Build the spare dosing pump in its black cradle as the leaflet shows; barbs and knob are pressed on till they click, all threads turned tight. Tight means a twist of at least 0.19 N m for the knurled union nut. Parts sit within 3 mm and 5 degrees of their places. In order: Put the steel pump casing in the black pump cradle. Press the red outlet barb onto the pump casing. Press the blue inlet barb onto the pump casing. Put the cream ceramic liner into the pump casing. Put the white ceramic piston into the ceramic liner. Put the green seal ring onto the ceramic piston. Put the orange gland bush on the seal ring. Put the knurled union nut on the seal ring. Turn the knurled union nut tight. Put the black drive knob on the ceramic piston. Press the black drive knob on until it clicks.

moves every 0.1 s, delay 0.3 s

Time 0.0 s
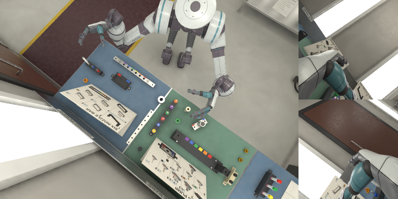C579 R408729385491498400401488509119t521486652i530630654m506630655e429848454 L558722287400495495494512599119t521513652i530370654m506370654e655834339

hold
R498502503502501499500
R496506507505501498500
R493511512508502497500
R489515517511504496500
R488516519513504496500
R488516519514504495500
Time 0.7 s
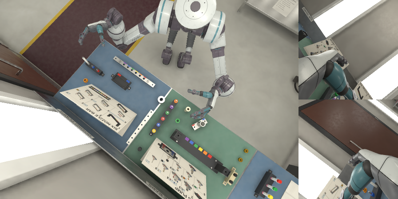C579 R406731387490503401401490510119t521486652i530630654m506630655e428847455 L558722287400495495494512599119t521513652i530370654m506370654e655834339

R489514515512504496500
R492510511509503497500
R496506506506502498500
hold
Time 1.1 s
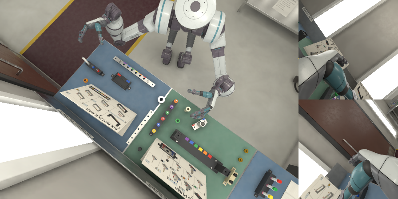C579 R401739395485522404401494514119t521486652i530630654m506630655e424843462 L558722287400495495494512599119t521513652i530370654m506370654e655834339

hold
R500500500
hold
L500501500
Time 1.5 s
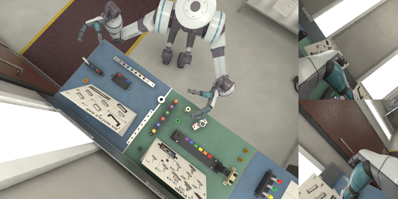C579 R399741397483528406401495516119t521486652i530630654m506630655e422841466 L558722287400495495494512599119t521513652i530370654m506370654e655834339

hold
R500501499e505501501 Le501499504
Re507502501
Re508502501 Le502498507
Re508502501 Le502498507
Re509501502 Le502497508
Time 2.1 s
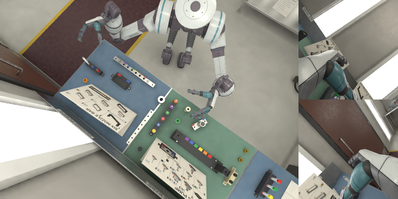C579 R399742397483529406401495516119t521486652i530630654m506630655e423841466 L558722286400495495494512599119t521513652i530370654m506370654e655834340

Re510501502 Le502497509
Re512501502 Le503496510
Re513501502 Le503496511
Re515501503 L500501499e503496512
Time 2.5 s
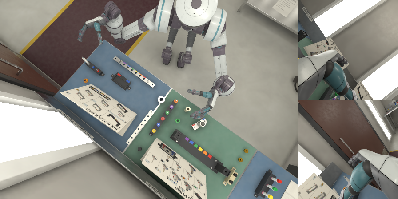C579 R399741397483528406401495516119t521486652i530630654m506630655e426841467 L558722286400495495494512599119t521513652i530370654m506370654e656832343

Re516501503 Le503495513
R500501500e517501503 L500501500e504494514
R500501500e518500504 Le504494514
Re520500504 Le504493515
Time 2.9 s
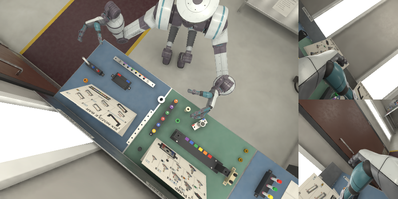C579 R399741397483528406401495516119t521486652i530630654m506630655e432841468 L558722286400494495494512599119t521513652i530370654m506370654e657831348

Re521499504 Le504492516
Re522498505 Le504491516
Re523498505 Le504491517
Re524497505 Le504490517
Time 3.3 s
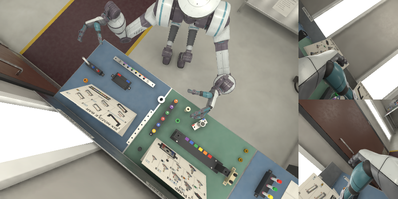C579 R399742397483528406401495516119t521486652i530630654m506630655e439841469 L558722286400495495494512599119t521513652i530370654m506370654e659828354

Re525496505 Le505489517
Re525496506 Le505489517
Re525495506 Le504489516
R500501500e525494506 Le504489516
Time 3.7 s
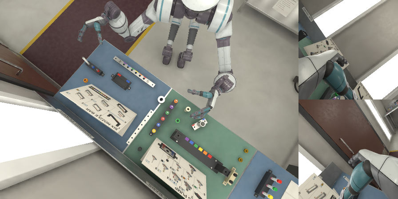C579 R399742397483528406401495516119t521486652i530630654m506630655e449840471 L558723286400494495494512599119t521513652i530370654m506370654e660824361

Re525494505 Le504488515
Re524493505 Le505488515
Re523492505 Le505488514
Re523492505 Le504488514
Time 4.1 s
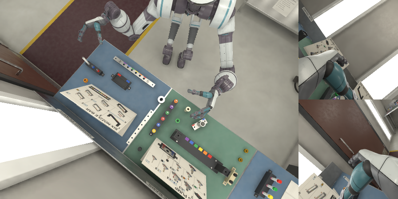C579 R399742397483528406401495516119t521486652i530630654m506630655e460837474 L558723286400494495494513599119t521513652i530370654m506370654e662819368

Re523491505 Le504487513
Re523491505 Le504487513
Re522490505 Le505487513
Re522490505 Le505486512
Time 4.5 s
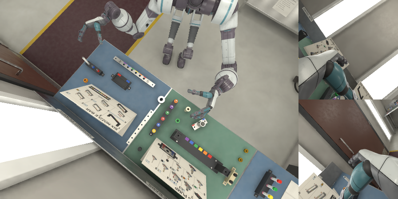C579 R399742397483528406401495516119t521486652i530630654m506630655e470834476 L558723286400494495494512599119t521513652i530370654m506370654e664814374

Re522489505 Le505486512
Re522488505 Le504486512
R501500500e522488505 Le504485512
Re522487505 Le505485511
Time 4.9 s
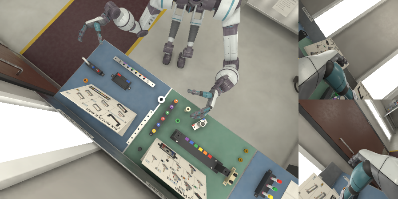C579 R399742397483529406401495516119t521486652i530630654m506630655e479830479 L558723286400494495494513599119t521513652i530370654m506370654e666808380

Re521487505 Le505484511
Re521486504 Le505484511
Re521485504 Le506483511
R500501500e521484505 Le506482510
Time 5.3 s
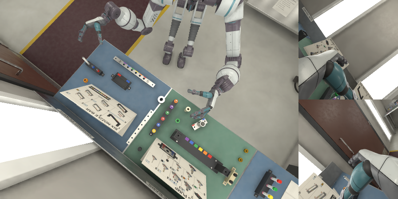C579 R399742397483528406401495516119t521486652i530630654m506630655e488824481 L558723286400494495494513599119t521513652i530370654m506370654e668802385

Re521484505 Le506481510
Re520483504 Le507480510
Re520482504 Le507479509
Re520481504 Le507478509
